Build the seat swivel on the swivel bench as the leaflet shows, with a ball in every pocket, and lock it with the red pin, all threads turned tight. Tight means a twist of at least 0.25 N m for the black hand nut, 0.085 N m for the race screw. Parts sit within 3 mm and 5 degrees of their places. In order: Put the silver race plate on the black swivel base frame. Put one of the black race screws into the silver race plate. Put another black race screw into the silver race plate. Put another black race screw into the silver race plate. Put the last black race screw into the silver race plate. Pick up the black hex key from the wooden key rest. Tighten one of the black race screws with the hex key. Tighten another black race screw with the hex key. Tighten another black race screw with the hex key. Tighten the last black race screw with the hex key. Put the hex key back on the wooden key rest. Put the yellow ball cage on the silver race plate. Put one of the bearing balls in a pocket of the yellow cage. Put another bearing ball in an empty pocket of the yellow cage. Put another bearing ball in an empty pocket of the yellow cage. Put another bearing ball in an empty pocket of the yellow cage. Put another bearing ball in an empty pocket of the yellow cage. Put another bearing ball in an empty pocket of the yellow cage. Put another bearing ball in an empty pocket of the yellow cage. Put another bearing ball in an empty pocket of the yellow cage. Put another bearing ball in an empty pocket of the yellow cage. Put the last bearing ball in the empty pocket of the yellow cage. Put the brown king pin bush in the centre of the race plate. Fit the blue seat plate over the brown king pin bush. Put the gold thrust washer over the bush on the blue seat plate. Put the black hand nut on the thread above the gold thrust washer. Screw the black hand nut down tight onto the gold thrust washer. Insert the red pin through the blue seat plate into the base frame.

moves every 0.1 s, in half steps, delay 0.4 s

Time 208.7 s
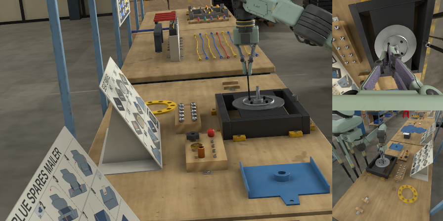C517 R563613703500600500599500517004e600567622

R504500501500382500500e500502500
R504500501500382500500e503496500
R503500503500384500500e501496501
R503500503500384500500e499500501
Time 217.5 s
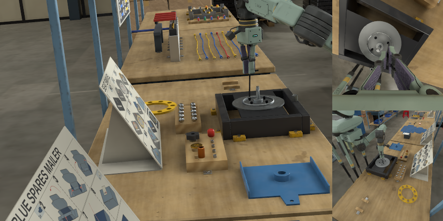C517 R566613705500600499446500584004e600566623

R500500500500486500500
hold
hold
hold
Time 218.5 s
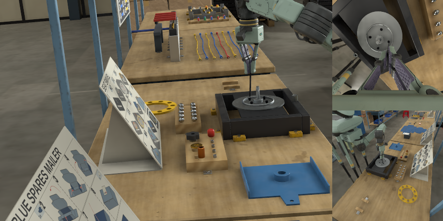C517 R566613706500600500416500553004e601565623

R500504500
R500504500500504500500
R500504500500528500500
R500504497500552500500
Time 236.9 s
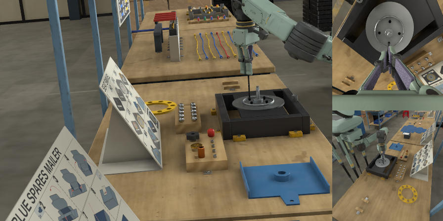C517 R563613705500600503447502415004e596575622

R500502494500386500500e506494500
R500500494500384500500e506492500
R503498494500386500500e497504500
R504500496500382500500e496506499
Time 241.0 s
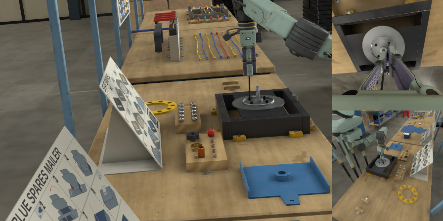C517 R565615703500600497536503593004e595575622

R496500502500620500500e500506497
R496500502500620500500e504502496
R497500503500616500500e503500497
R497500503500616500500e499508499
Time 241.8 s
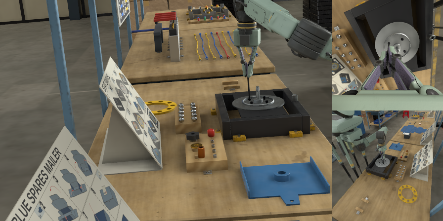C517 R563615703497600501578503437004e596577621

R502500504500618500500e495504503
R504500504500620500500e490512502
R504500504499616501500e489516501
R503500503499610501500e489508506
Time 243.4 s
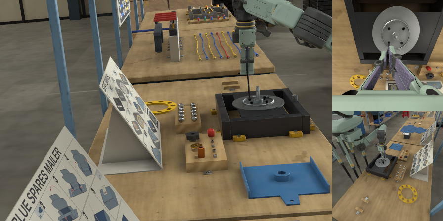C517 R563613704498600502520502402004e600568622

R503500497500384500500e496502502
R503500497500384500500e502490504
R505500497500382500500e502494504
R507500498500384500500e497498503
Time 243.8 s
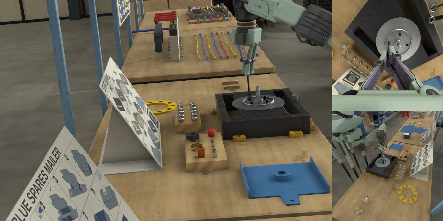C517 R563613703497600500588503453004e601568622

R506500500500386500500e495502503
R504500501500384500500e499496504
R504500504500382500500e496498504
R504498504500382500500e496498504
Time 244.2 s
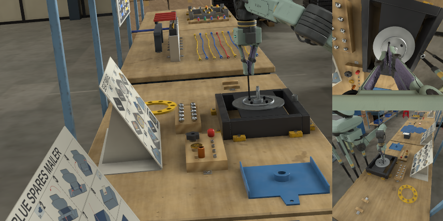C517 R564614702498600498592503539004e601566622

R503500505500384500500e496502502
R502500504500386500500e500498503
R500500506500384500500e499500501
R500500506500382500500e494508497
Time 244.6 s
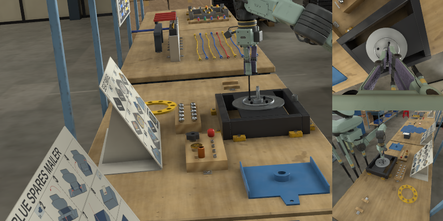C517 R565613703501600497519503598004e600566623

R499500504500382500500e499502499
R497500503500390500500e497508497
R499500501500430500500e494514497
R499502501
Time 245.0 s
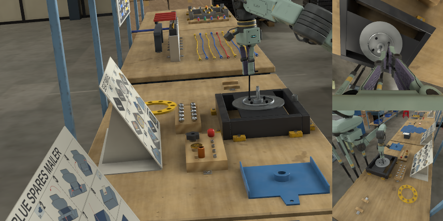C517 R565613704503600499446503584004e599567623

hold
R501504501500500500500
R500506500
R500508500
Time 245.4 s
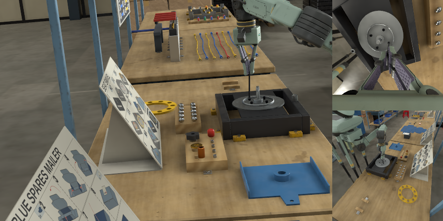C517 R565613705503600501407502536004e599568623

hold
hold
hold
R501500499500548500500
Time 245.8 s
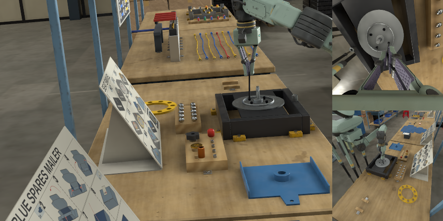C517 R565615705503600501407503535004e599568623

R501500496500598500500e466554499
R501500496500616500500e476540500
R500500494501618499500e496510499
R500500494500618500500e501500499
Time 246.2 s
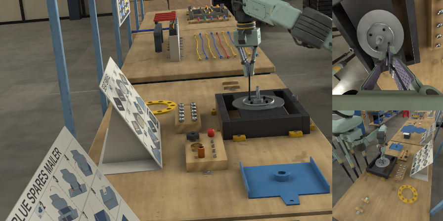C517 R565615705503600500408503540004e598570623

R500500494500618500500e501500499
R498500496500616500500e504496498
R496500496500616500500e501500499
R496500496500616500500e499504501
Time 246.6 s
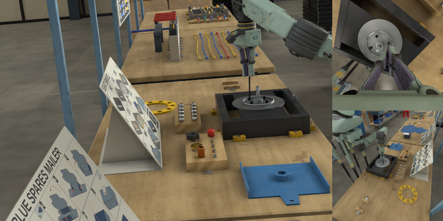C517 R565615704502600498471502596004e595575622

R494500497500618500500e504500498
R496500499500616500500e504498498
R494500500500618500500e500504497
R496500502500618500500e501502499
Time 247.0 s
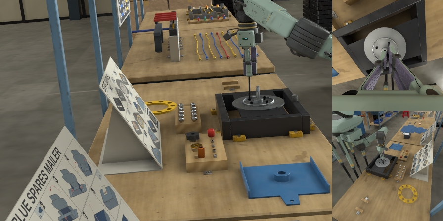C517 R564615703500600497565502576004e595576622

R495500503500620500500e503498500
R496500504500620500500e500506497
R496500504500620500500e499506499
R499500504500620500500e501500499
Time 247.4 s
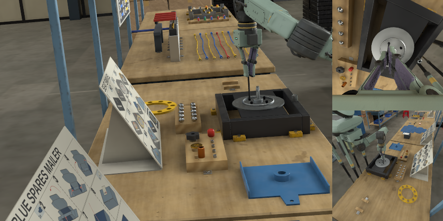C517 R563615703498600498599502510004e595576621

R499500504500616500500e499500501
R500500506500620500500e497504500
R500500506500620500500e500498500
R502500504499618501500e500498500
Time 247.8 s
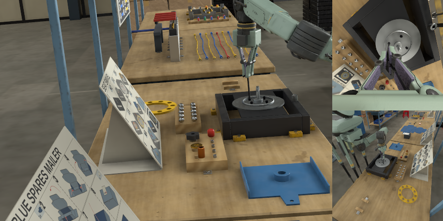C517 R563615703497600501571502429004e595577621

R504500504500616503500e494508500
R504500504501618501500e480530504
R503500503500610500500e479530505
R501494501500564500500e496500504
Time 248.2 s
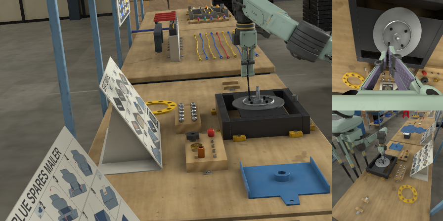C517 R563615705499600503489503401004e595577622

R500490500500508500500e514472499
R499490499500448500500e528454496
R497496497500404500500e531454495
R497500497501386501500
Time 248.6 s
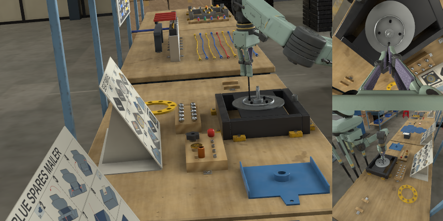C517 R564615705501600503421503439004e592580622

R496500496501384501500e530460500
R497500495500382500500e516480501
R498500496500382500500e503496500
R500500494500384500500e499502499
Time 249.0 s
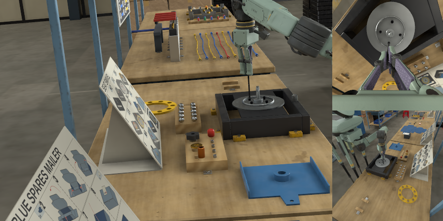C517 R563614705500600503456503410004e599571622

R500500494500386500500e503496500
R501500496500382500500e501496501
R503500497500384500500e499500501
R504500496500382500500e496502502
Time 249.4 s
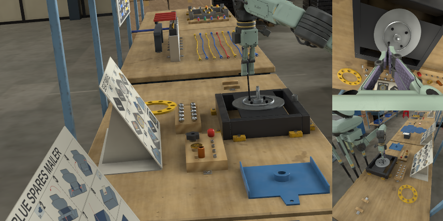C517 R563614704497600501541503409004e601568621

R504500496500382500500e501496501
R504498498500384500500e503490503
R506500500500382500500e499496504
R506500500500384500500e493506502
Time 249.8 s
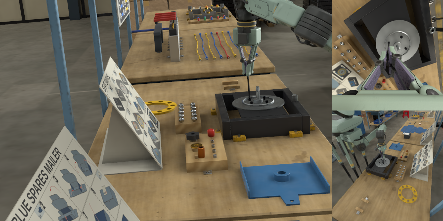C517 R563614703497600499599503484004e601568622

R504500501500384500500e496500502
R504500504500386500500e500492503
R504500504500382500500e497498503
R503500505500382500500e493508502
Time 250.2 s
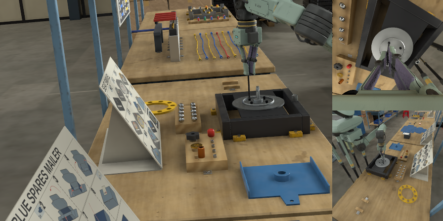C517 R564614702499600497582503558004e600567622

R502500504500384500500e499500501
R502500504500384500500e503496500
R500500506500382500500e500500500
R499500504500380500500e499504499
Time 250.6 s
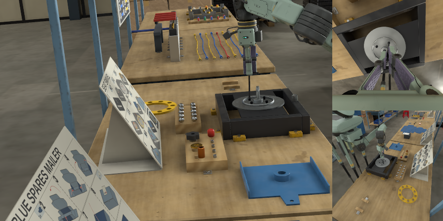C517 R565614703501600497508503600004e600567623

R497500506500390500500e494510497
R499500504500432500500
R500500500500478500500e499504499
R500502500
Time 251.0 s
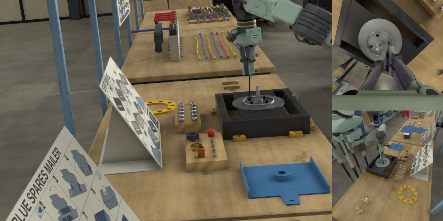C517 R565614704503600499429503570004e600566623

R500504500500500500500
R500506500
R500506500
R500504500
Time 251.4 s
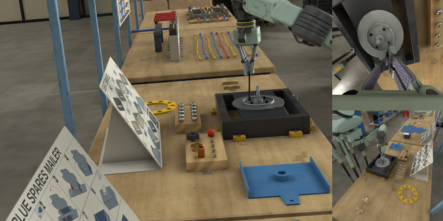C517 R565614705503600501407502536004e599568623

R500502500
hold
hold
R501500499500548500500
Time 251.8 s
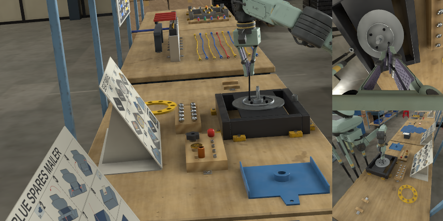C517 R565615705503600501407503536004e599568623

R501500496500598500500
R501500496500616500500e476540500
R500500494500618500500e487522499
R500500494500618500500e496510499
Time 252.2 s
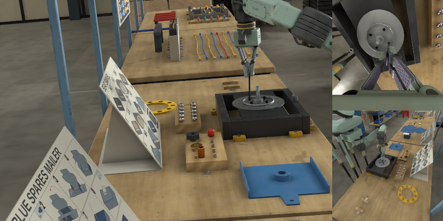C517 R565615705503600500412503548004e598570623

R498502496500618500500e503496500
R498502496500616500500e504496498
R496502496500616500500e500506497
R496502496500616500500e503504497
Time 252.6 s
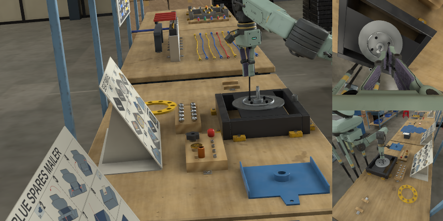C517 R565615703502600498482503598004e594576623

R494502497500618500500e505498497
R494500500500618500500e501502499
R494500500500620500500e500504500
R496500502500616500500e503502497
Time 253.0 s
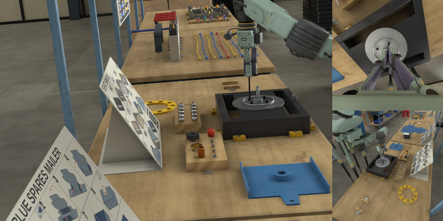C517 R564615702499600497565503576004e595576622

R496500502500618500500e503502497
R496500504500616500500e499506499
R496500504500618500500e501500499
R497500506500618500500e501498499
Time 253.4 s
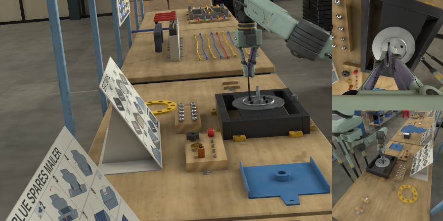C517 R563615703497600498600503498004e595576621

R499500504500618500500e497506500
R500500506500618500500e499502501
R502500504500616500500e501496501
R502500504499620501500e496502502
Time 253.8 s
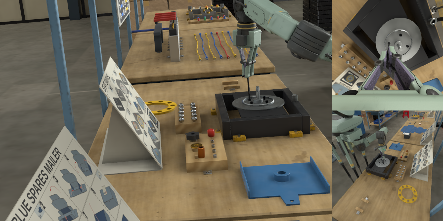C517 R563615704497600501562503422004e595577621

R503500503500618500500e496502502
R503500503500618500500e486520504
R506500503499608501500
R503494503499564501500
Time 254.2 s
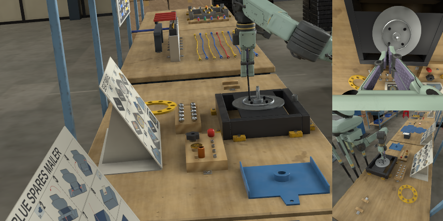C517 R563615705499600503479503402004e595577621

R500490500500506500500
R497490500501448501500e520466496
R496498499501404501500e535448491
R496500496500386500500
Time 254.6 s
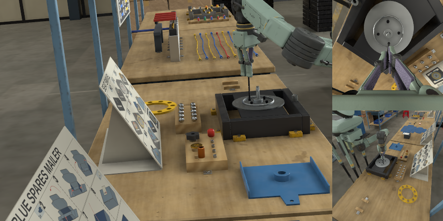C517 R564615705501600502420502441004e591583623

R497500495500382500500e531456495
R497500495501382501500
R498500496501384501500e520474499
R500498494501382499500e507494498
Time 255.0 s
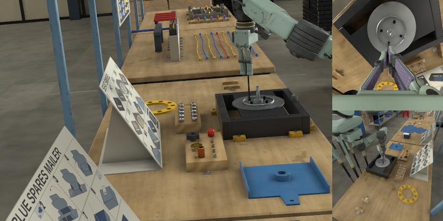C517 R563614705499600502466502406004e597573622

R500500494501382499500e497506500
R501500496500384500500e501498501
R503500497500384500500e501494501
R504500496500382500500e500496503
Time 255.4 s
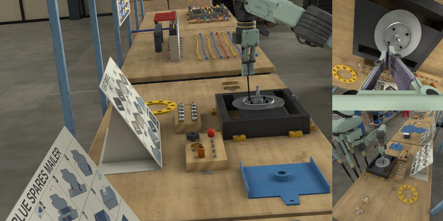C517 R563614704497600501551503414004e601568622

R504500496500382500500e501494501
R504500498500382500500e499496504
R506500500500386500500e495502503
R506500500500382500500e495504503
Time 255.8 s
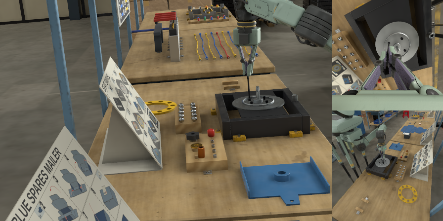C517 R563614703497600499599502483004e601567622

R506500503500384500500e499494504
R506500503500382500500e499494504
R504500504500384500500e495502503
R502500504500382500500e493506502
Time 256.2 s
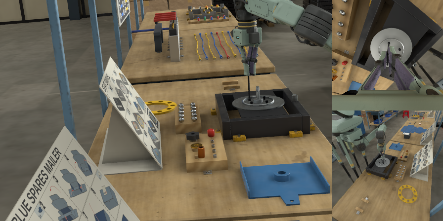C517 R564614702499600497567503574004e600567622

R502498504500382500500e500498503
R502498504500382500500e501498501
R500500506500384500500e497502500
R497500506501384499500e499502499
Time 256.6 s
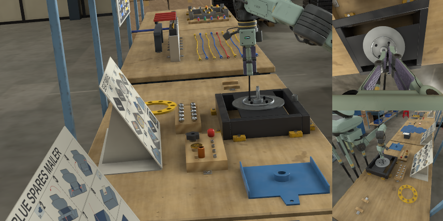C517 R565614703501600497498503600004e600567623

R499500504500392500500e497506497
R499500501500432500500
R499502501500476500500
R500504500
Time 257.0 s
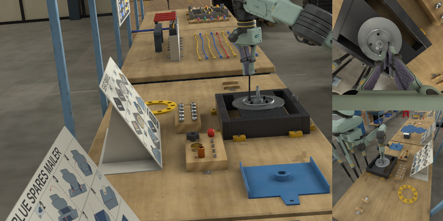C517 R565614704503600500421503562004e600566623

R500504500
R500506500e496508499
R500506500
R500504500
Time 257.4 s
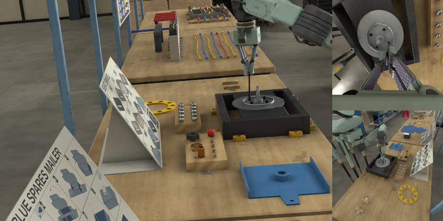C517 R565614705503600501406503535004e600567623

hold
hold
R501500499500546500500
R503500497500590500500
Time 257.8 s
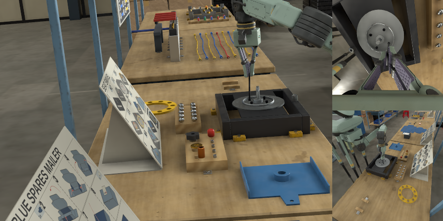C517 R565615705503600501407503536004e599568623

R501500496500608500500
R501500496500610500500e483530501
R500500494500610500500e501500499
R500500494500608500500e501498501
R498502496500610500500e501502499
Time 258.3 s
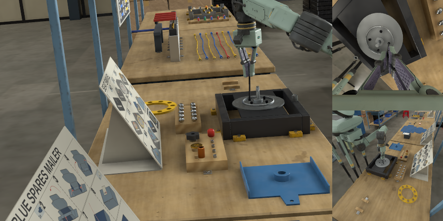C517 R565615704503600499438503578004e595575622

R497502497500612500500e506494500
R496500496499610499500e501500499
R496500496500608500500e500504500
R500500500500496500500e500500500
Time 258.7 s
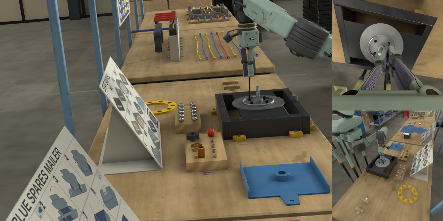C517 R565615703501600497504503600004e595576622

hold
hold
hold
hold
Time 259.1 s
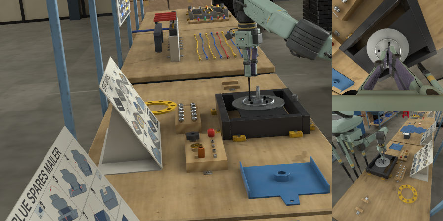C517 R564615702499600497559503581004e595576622

R500500500501518499500
R499500499501532499500e499506499
R499500499501524499500
R500500500
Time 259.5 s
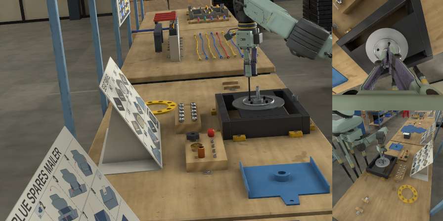C517 R565615703500600497552503586004e595576622

hold
hold
R499500501500542500500e508486500
R497500500500584500500e506492500
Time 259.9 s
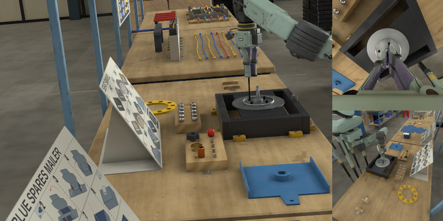C517 R564615702500600497564502577004e595577622

R496500499500598500500e503500497
R500500500500466500500e500500500
R503500500
hold
hold
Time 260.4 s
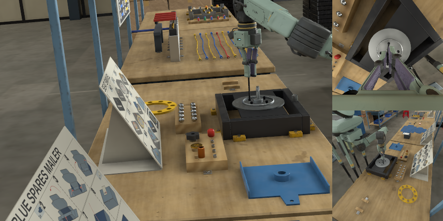C517 R564615703499600497588502547004e596575622

hold
R500498497500516500500
R500498497500532500500e501502499
R499498499499524501500
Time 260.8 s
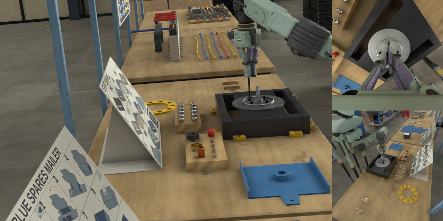C517 R564615703500600497575502566004e595575622

hold
hold
R499500499500544500500e501500499
R497500500500590500500e497510497
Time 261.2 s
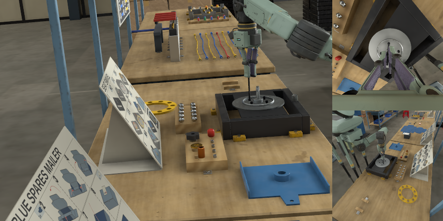C517 R564615702499600498584502555004e596576622

R496500502500606500500e500504497
R500500500500480500500e501496501
hold
hold
